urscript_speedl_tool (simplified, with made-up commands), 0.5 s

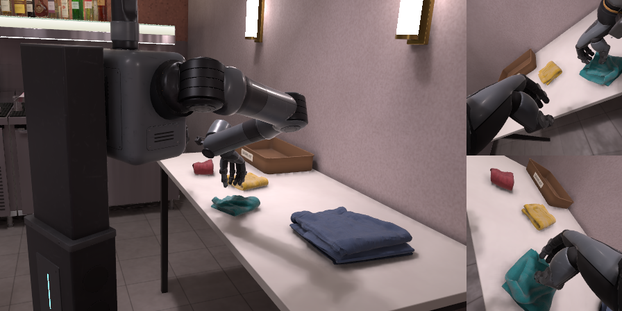R 5 474 1450, -2 100 -4, 54 5 84, 28, tips 17 25 123, 26 69 125, 6 69 124, -15 70 121. L -200 376 1553, 0 100 0, -82 0 -57, 26, tips 17 -26 124, 25 -68 125, 6 -68 125, -14 -68 121. Base. Camera 1367, 1 25 97, 100 -4 0

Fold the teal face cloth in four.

right: speedl(in_tool([0.010, 0.043, 0.071, 0.11, -0.01, -0.12]), a=5)
right: rq_move(181)
right: set_thumb([0.000, 0.000, 0.000])
right: set_index([0.000, 0.000, 0.000])
right: set_middle([0.000, 0.000, 0.000])
right: set_ring([0.000, 0.000, 0.000])
left: speedl(in_tool([0.000, 0.000, 0.000, 0.00, 0.00, 0.00]), a=5)
left: rq_move(188)
left: set_thumb([0.000, 0.000, 0.000])
left: set_index([0.000, 0.000, 0.000])
left: set_middle([0.000, 0.000, 0.000])
left: set_ring([0.000, 0.000, 0.000])
set_base([0.000, 0.000, 0.000])
